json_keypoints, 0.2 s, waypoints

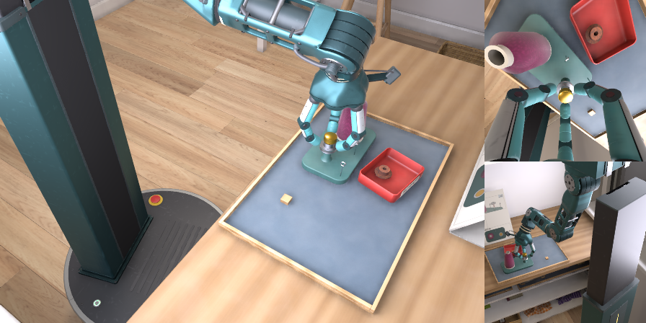R 458 5 846, 0 0 -100, -3 -100 0, 34, tips 0 -25 153, 22 13 152, -22 12 152. Base. Camera 473 -587 1368, -21 67 -72, 96 29 -1
{"arm": {"points": [457.4, 5.2, 966.5, 458.8, 32.2, 846.5, 457.2, -21.5, 846.5], "thumb": [0.0, -25.4, 152.5], "index": [21.8, 12.6, 152.2], "middle": [-21.6, 12.5, 152.1]}, "base": [0.0, 0.0, 0.000]}

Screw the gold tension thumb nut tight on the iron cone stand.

{"arm": {"points": [458.7, 4.9, 967.4, 447.3, 28.8, 847.3, 469.8, -19.9, 847.5], "thumb": [0.0, -25.0, 152.6], "index": [21.4, 12.4, 152.3], "middle": [-21.3, 12.4, 152.1]}, "base": [-0.1, 0.0, 0.000]}
